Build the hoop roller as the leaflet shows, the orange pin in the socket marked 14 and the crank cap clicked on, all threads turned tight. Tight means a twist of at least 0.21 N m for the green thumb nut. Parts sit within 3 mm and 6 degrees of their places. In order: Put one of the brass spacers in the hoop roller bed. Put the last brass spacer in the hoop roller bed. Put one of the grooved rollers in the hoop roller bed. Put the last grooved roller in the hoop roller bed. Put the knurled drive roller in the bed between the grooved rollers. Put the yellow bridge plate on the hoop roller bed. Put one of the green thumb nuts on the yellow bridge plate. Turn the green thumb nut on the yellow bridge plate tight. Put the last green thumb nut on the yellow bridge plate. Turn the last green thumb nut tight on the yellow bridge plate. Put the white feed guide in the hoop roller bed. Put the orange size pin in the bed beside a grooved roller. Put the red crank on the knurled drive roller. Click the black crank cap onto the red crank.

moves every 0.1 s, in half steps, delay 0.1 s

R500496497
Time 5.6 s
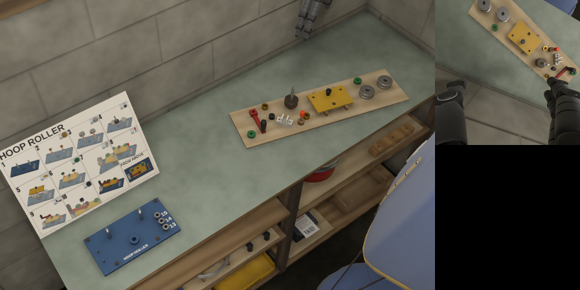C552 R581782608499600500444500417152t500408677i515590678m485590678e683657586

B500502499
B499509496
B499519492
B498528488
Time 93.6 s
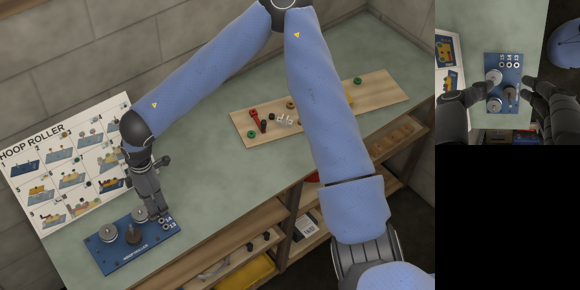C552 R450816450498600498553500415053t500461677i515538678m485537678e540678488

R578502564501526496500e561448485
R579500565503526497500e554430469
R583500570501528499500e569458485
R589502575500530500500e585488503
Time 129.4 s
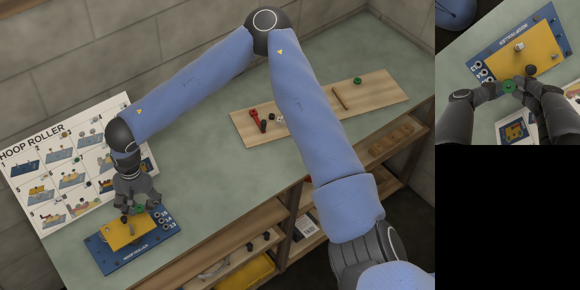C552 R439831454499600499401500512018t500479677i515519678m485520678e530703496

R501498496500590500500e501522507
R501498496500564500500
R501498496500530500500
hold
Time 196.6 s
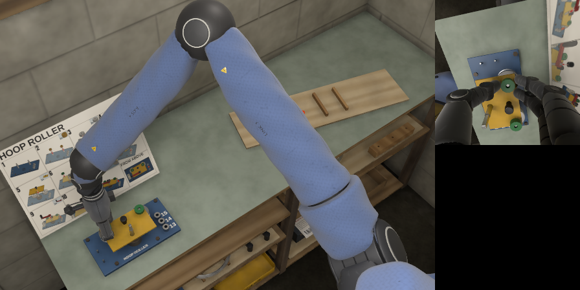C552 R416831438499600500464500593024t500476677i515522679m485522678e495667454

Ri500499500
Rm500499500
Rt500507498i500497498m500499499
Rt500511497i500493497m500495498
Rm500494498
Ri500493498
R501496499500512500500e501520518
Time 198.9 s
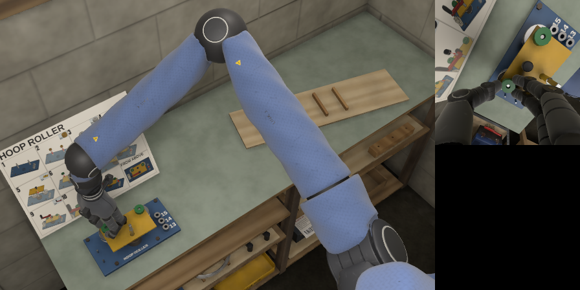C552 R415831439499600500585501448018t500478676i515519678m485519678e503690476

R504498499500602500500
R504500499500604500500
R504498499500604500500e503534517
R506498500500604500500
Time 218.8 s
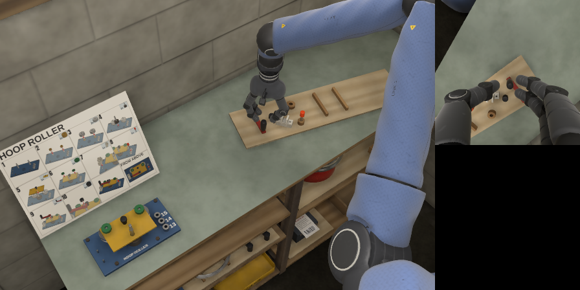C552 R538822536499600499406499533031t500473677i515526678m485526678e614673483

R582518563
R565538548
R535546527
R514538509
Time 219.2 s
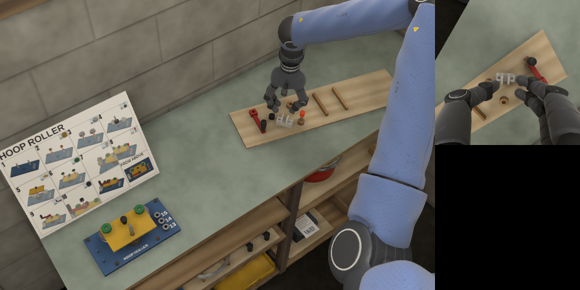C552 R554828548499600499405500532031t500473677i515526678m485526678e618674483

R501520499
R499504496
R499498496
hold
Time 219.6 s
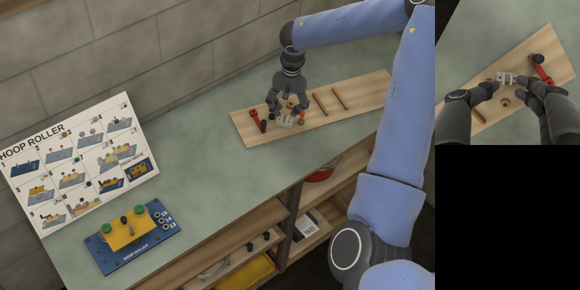C552 R554832549499600500405500532031t500473677i515526678m485526678e618676485

hold
hold
R499498499
R497498497
hold
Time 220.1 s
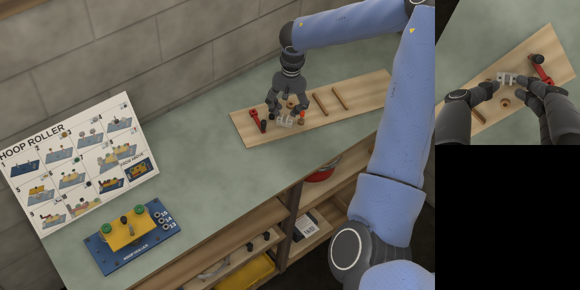C552 R554832549500600500405500532031t500473677i515526678m485526678e617677485

hold
hold
R500516497t500499500i500501500m500501500
R500534497
R500538497
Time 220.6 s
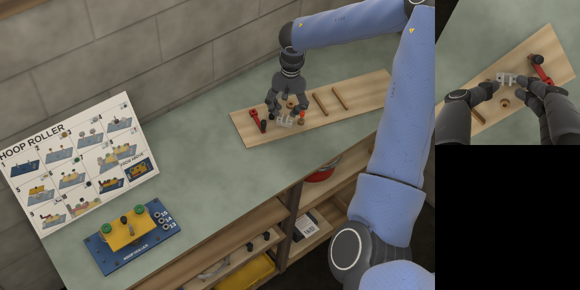C552 R554834548500600500405500532031t500473677i515526678m485526678e617677485

R500528497
R501512496
R501502496
hold
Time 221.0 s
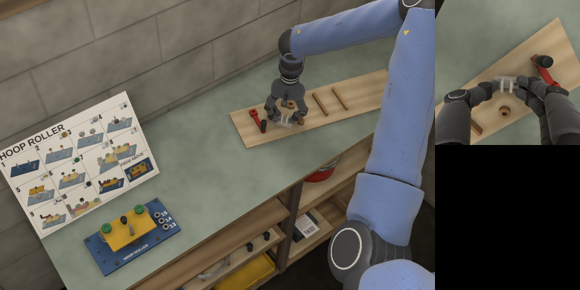C552 R554840548499600500405500532032t500472677i515527678m485527678e616681488

hold
Rt500504500i500496500m500495500
Rt500505500i500495500
Rt500505500i500495500m500495500
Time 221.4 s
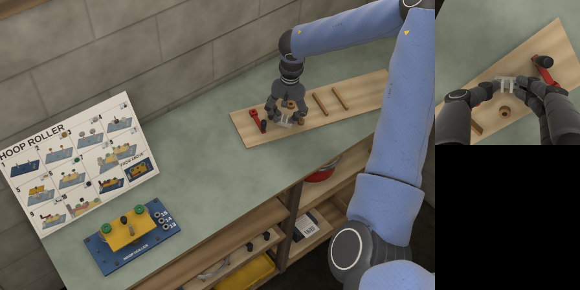C552 R554840548499600500405499532029t500474677i515525678m485525678e616681488

Rt500500499i500495500m500495500
Rt500499500i500495500m500495500
Ri500495500m500500499
Ri500495500m500502500
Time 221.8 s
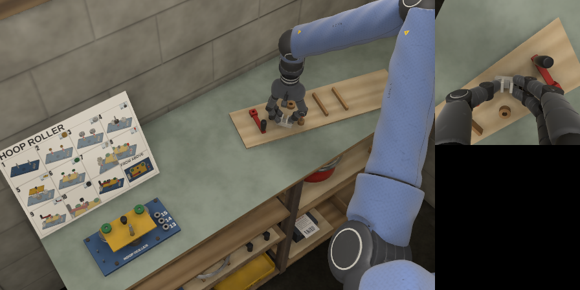C552 R554840548499600500405500532022t500475677i515519678m485519678e616681488

Ri500498500m500502500
Rt500505498i500497498m500496499
Rt500510497i500495498m500492498
R499494499t500511496i500493497m500491497
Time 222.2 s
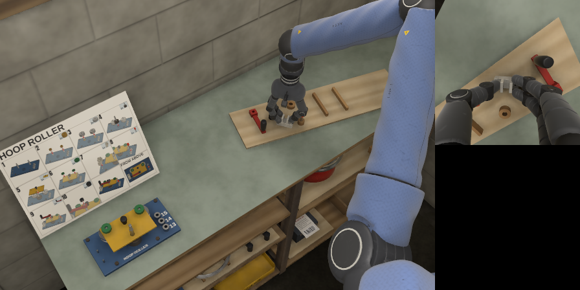C552 R554840548500600500405500532020t500476676i515517678m485519678e616681488

R499476499t500507498i500494498m500495499
R497452497500498500500t500507498m500495499
R487418487500492500500m500494499
R470394473500486500500m500494498
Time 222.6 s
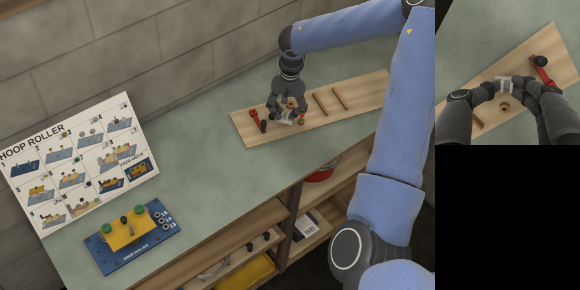C552 R553834548500600500405500531019t500477676i515517678m485518678e617678486

R446398452500474500500t500508498i500493498
R424422432499462501500t500509497i500492497m500493497
R406452419497454500500t500511496m500492497
R400478413499450499500i500492497
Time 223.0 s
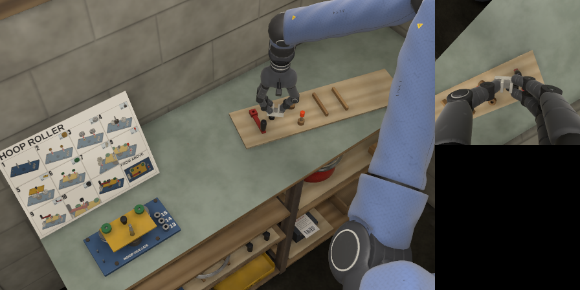C552 R541815537499600500401499510018t500477676i515517678m485518677e616667479

R399492412499450499500i500491497
R397492408499448501500
R397492408499448501500e441500517
R399490409499450501500e435502517
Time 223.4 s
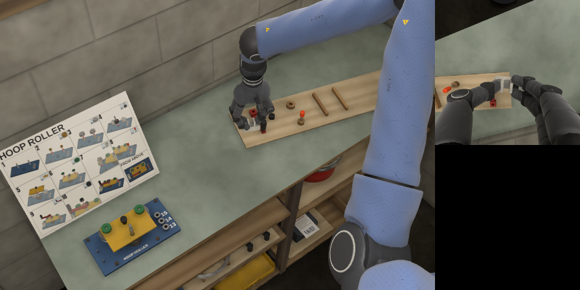C552 R520813519500600500404500473018t500477676i515517678m485518677e606664480

R400492410499450501500e432506520
R400492408499448501500
R400492410499450501500
R400492410499450501500
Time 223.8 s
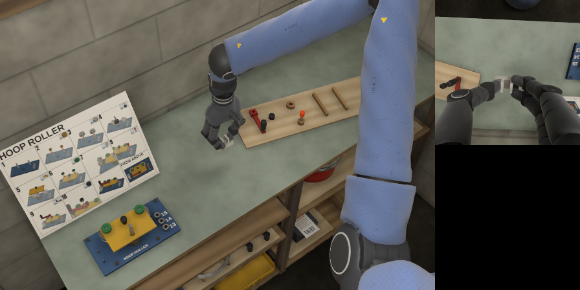C552 R496812498500600500422500437018t500477676i515516678m485518677e588664483

R399492409499448501500
R403492410499450501500e411512510
R406492413499452501500e408508504
R410492418499454501500e417522510
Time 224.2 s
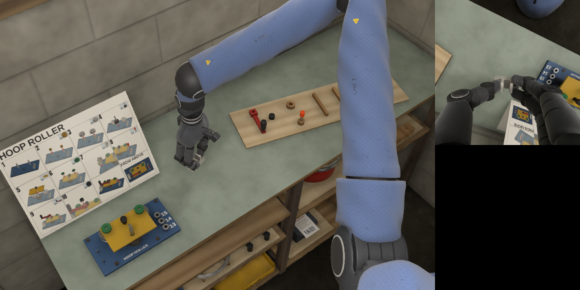C552 R478811482500600500447500415018t500477676i515517678m485518677e574665485

R415492420499456501500e425538518
R417492422499456501500e429566534
R418492426499458501500e432580539
R423494430499462501500e426556519
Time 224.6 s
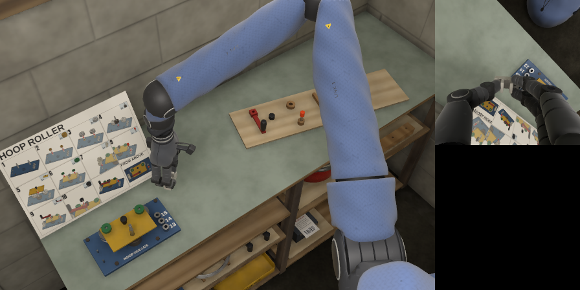C552 R458809464500600500480500402018t500477676i515517678m485518677e553675489

R430494435499464501500
R424490429499462501500
R417490422499458501500
R410492418500454503500
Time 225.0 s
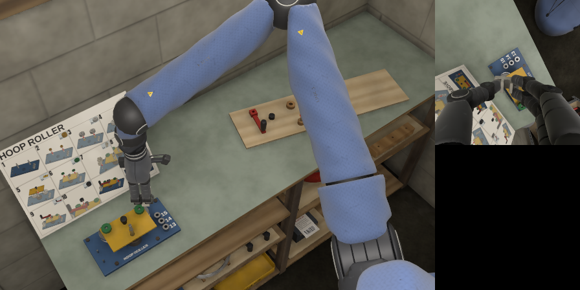C552 R444808452500600500503500400018t500477676i515516678m485518677e539674485

R404492415500450503500
R407496415497450503500
R408506416497452503500
R417522425499458501500e404512446
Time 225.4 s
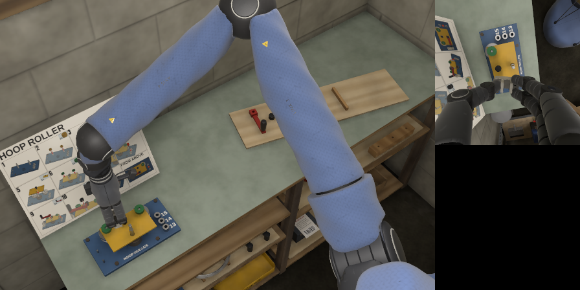C552 R422809432500600500542500409018t500477676i515516678m485518677e511667466

R434546439499466501500e414544473
R455568457499476504500e431556490
R480582483499488504500e450554501
R496576496e463550506
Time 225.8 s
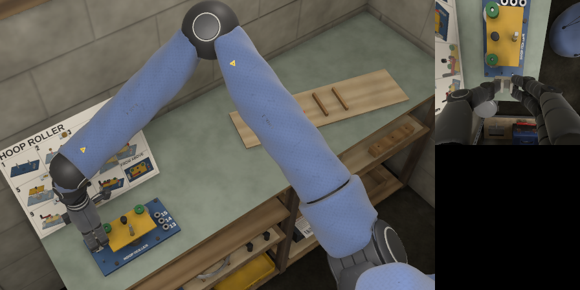C552 R411820423500600500558500418018t500477676i515516678m485518677e498673461

R504558501
R506534500
R503514500
R501502499
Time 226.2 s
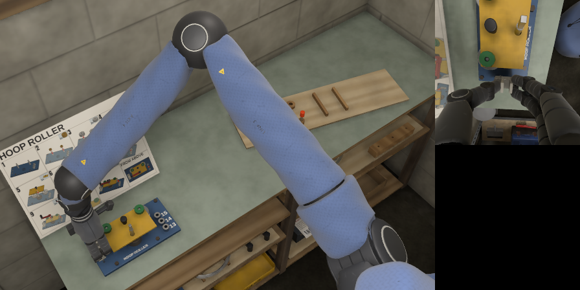C552 R411831423499600499558500418018t500477676i515516678m485518677e492680462

hold
hold
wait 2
R504496499
hold
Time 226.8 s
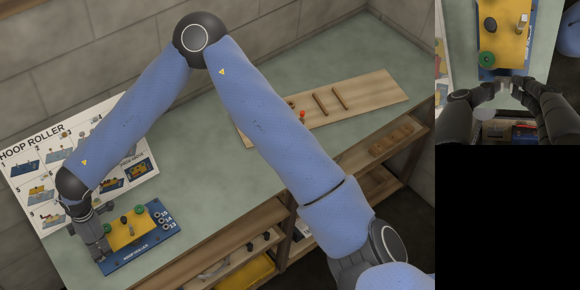C552 R411831423499600499558500418018t500477676i515516678m485518677e492680462

hold
R503496500
hold
hold
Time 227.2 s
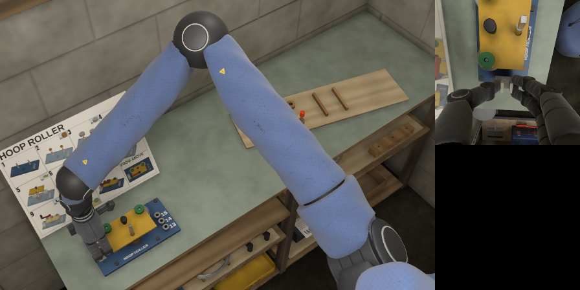C552 R411831423499600499558500418018t500477676i515516678m485518677e493680462

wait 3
R501502496i500492498m500491497
R503506494500498500500
R504508496
R503508497
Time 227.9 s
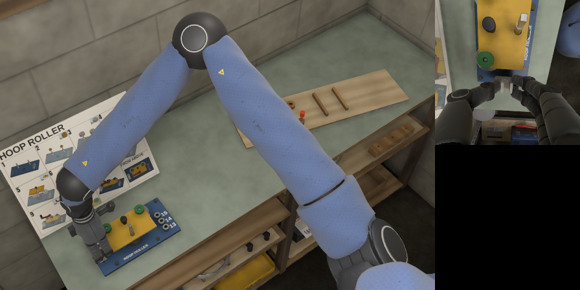C552 R411833422499600499559500419018t500477676i515517678m485518677e492681462

R501508499
R501508499
R501510499
R501512499
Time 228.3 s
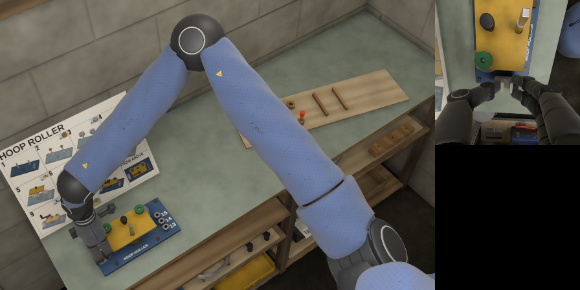C552 R411835423499600499559500419018t500477676i515516678m485518678e491682462

R501510499
R503508497
hold
hold
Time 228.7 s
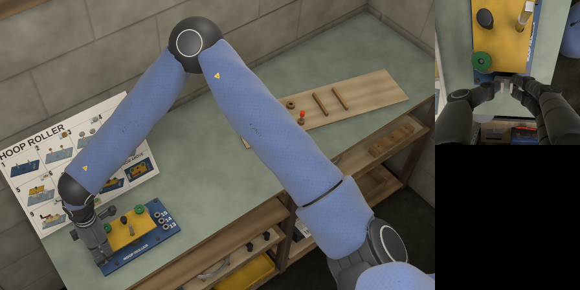C552 R412838423499600499558500419018t500477676i515516678m485518678e490683462

R501496499
hold
Rt500508498i500494498m500493498
Rt500503499i500498499m500498499
R501494499t500499500i500501500m500501500
Rt500498500i500502500m500502500
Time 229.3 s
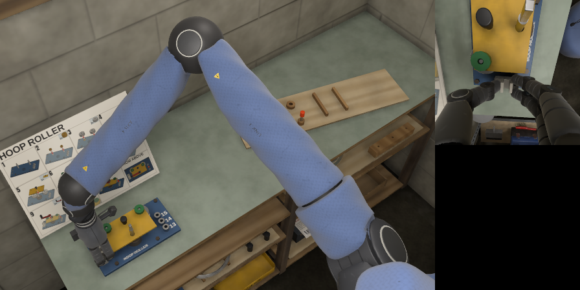C552 R411838423499600499559500419018t500476676i515517678m485518678e490683462

R501492499t500497500i500503500m500503500
Rt500496500i500504500m500504500
R503490497t500496500i500508500m500506500
R503478497t500499500m500505500
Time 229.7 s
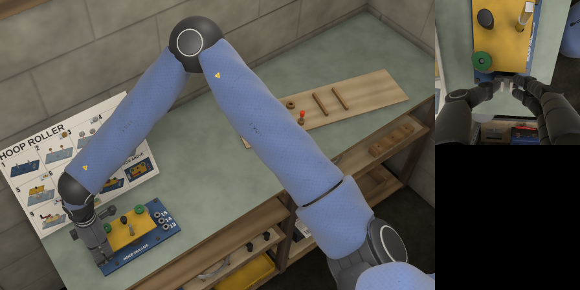C552 R411837423499600499559500419025t500473677i515520678m485521678e490683462

R506458500
R516424507m500502500
R532398519
R562400534
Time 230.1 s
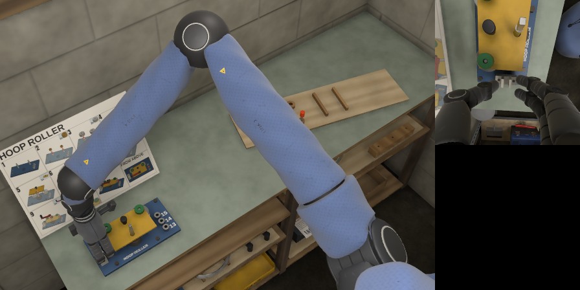C552 R413829423499600499558500419032t500471677i515527678m485526678e495679463

R587426548
R606460561
R610482566
R607496563
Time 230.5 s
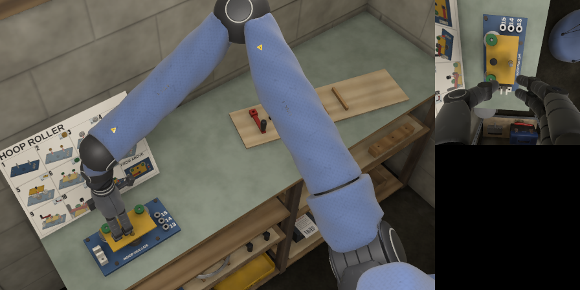C552 R429814433498600499559500419033t500472677i515527678m485527678e517672474

R603498558
R595498553e592532553
R586500550e585534546
R580500547e579520531
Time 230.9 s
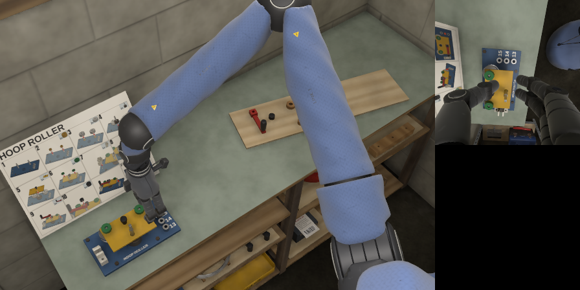C552 R449814445498600498559500419033t500472677i515527678m485527678e539677487

R579500546e568476500
R583498550e562432472
R585496551e562428466
R587496557e575458482
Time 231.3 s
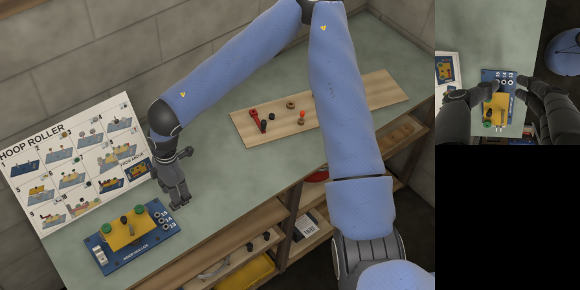C552 R466815455499600499559500419033t500472677i515527678m485527678e556673488

R590498560e585484495
R594500567e588488495
R600500573501500499500e589482488
R603498578e585478481
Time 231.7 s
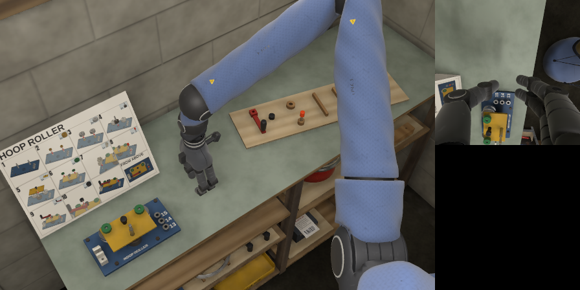C552 R484815468499600499559500419033t500472677i515527678m485527678e575665485

R606498581e582476475
R604498585e575476473
R601498585
R600498590
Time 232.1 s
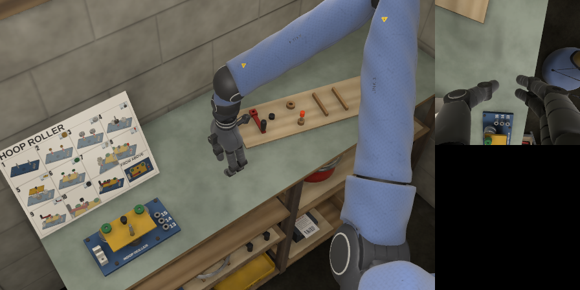C552 R505816485499600499559500419033t500472677i515527678m485527678e593660480

R597500590
R596500591
R594498595
R593498594
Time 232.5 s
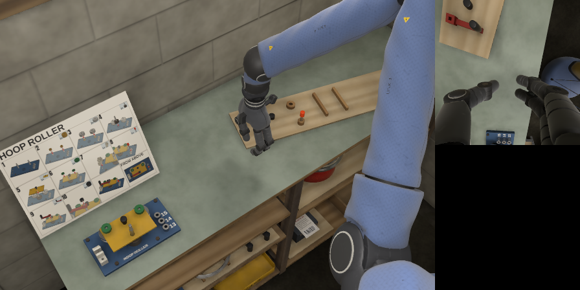C552 R526816505499600499559500419033t500472677i515527678m485527678e605657474

R590498594
R592500595
R590498597503498500500
R587500594
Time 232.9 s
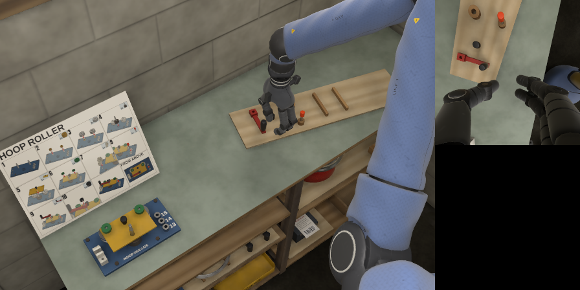C552 R545817525499600498559499419033t500472677i515527678m485527678e612656472

R584504591
R576514582
R563530567
R545540545
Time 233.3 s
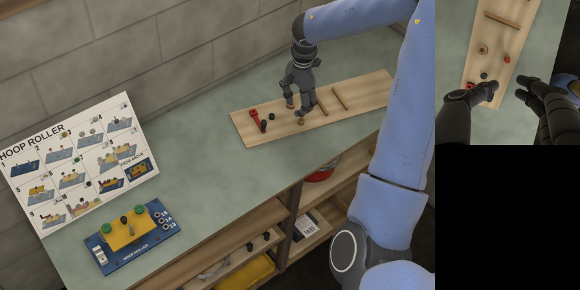C552 R562819544499600499560500420033t500472677i515527678m485527678e614659473

R521542521
R504528504
R499512496
R499500496
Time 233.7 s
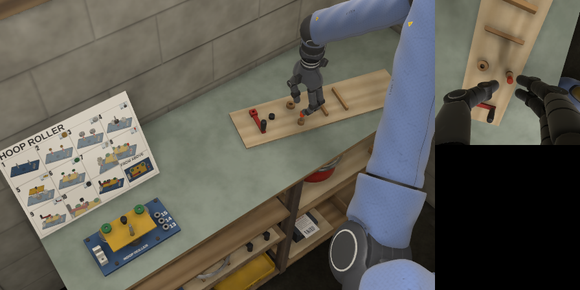C552 R568827551499600499560500420033t500472677i515527678m485527678e614664478

hold
hold
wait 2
R497498497
hold
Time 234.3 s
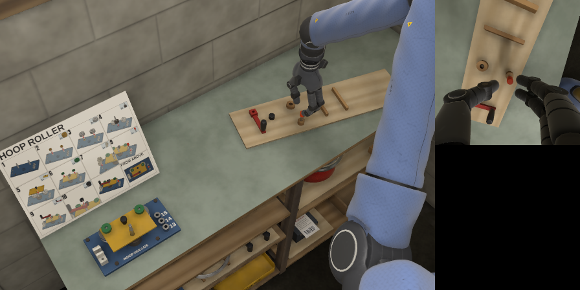C552 R568828550499600500560500420033t500472677i515527678m485527678e614664478

hold
hold
R501516499t500505500i500495500m500495500
R501534499500498500500
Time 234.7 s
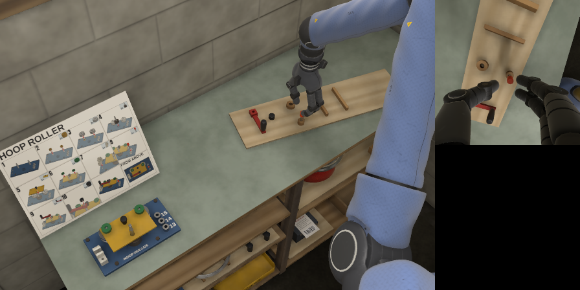C552 R568828550499600500560500420033t500472677i515527678m485527678e614665478

R500540497t500501500i500499500m500499500
R500530497t500503499i500496499m500498499
R500514497t500501500i500499500m500501500
Rt500504499i500496499m500497500
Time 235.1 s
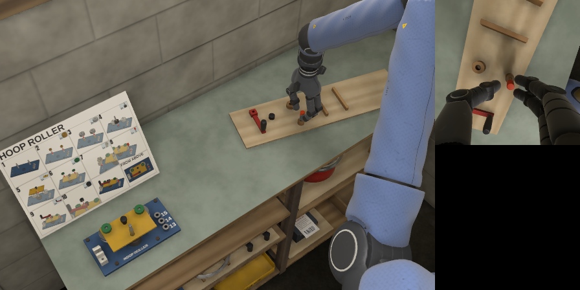C552 R568836550499600499560500420024t500476676i515522678m485523677e613669482

Rt500507498i500494498m500494499
Rt500510497i500492498m500492498
Rt500501501i500498501m500498501
Rt500500502i500498501m500498501
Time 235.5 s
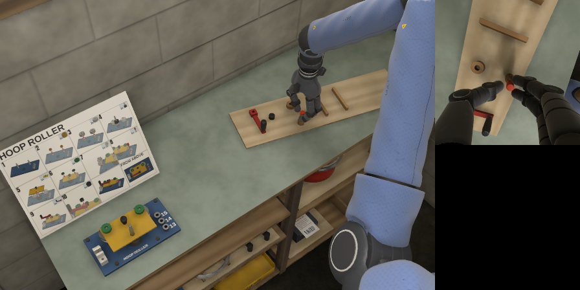C552 R568836550499600500560500420012t500483674i515517677m485518677e613669482

Rt500500502i500498501m500498501
Rt500503501i500496500m500496500
Rt500504500i500496500m500496500
Rt500505500i500496500m500496500
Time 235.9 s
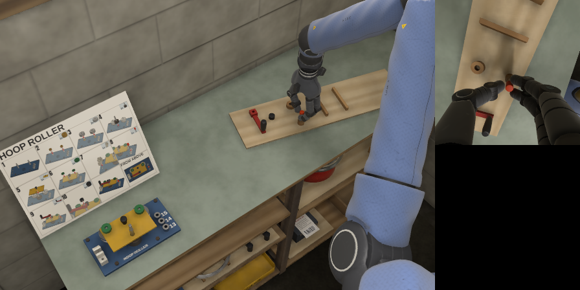C552 R568836550499600499560500420008t500484676i515514678m485515678e613669482

Rt500501500i500496500m500499500
Rt500499500i500495500m500501500
Rt500502500i500499500m500499500
Rt500506498i500498499m500496499
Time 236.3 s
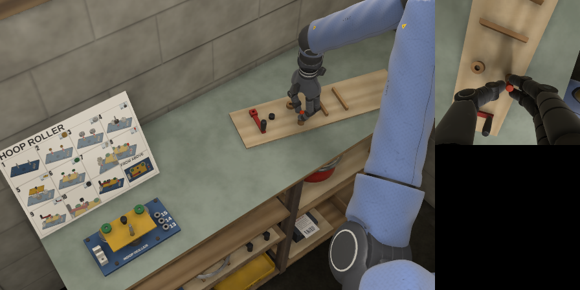C552 R568836550499600499560500420005t500485677i515511678m485514678e613669482

R500494497t500507497m500495498
R500478497i500497498
R496460496t500504499
R475444477500498500500
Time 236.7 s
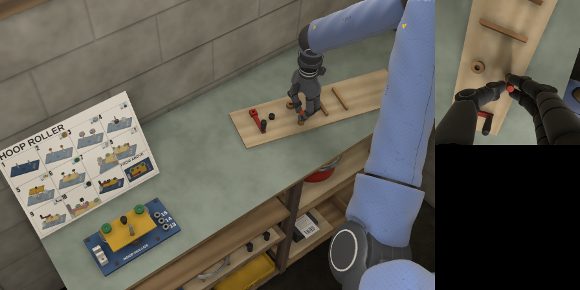C552 R568835550499600499560500420002t500487676i515510678m485513678e613668481

R448442456500496500500
R424458435500494500500
R411482422500492500500
R403498416499492499500t500505498m500495499
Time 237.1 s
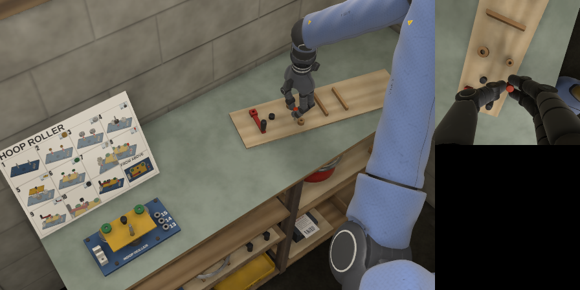C552 R559824542499600500562501422002t500487677i515510677m485513678e612661476

R403498416497492500500
R403496416499492501500e472514520
R403496413499492501500m500495498
R403496413499492501500t500504498i500498500
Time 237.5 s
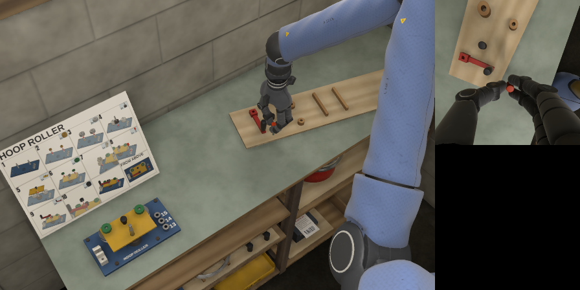C552 R539824525500600500567500425002t500487677i515510677m485513678e606660477

R403496416499492501500
R404496415499492501500
R404496415499492501500
R404496415497492500500
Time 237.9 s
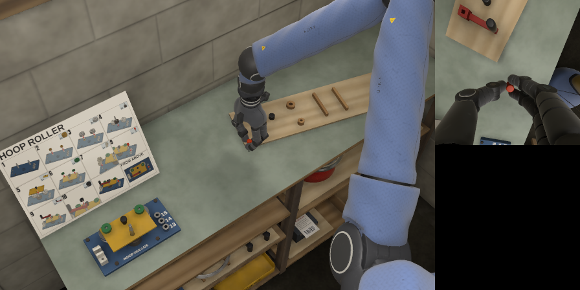C552 R518823508499600500571500429002t500487676i515510678m485513678e598663481

R403496416497492500500
R404496415499492501500
R407496415500492500500
R406496413500492500500
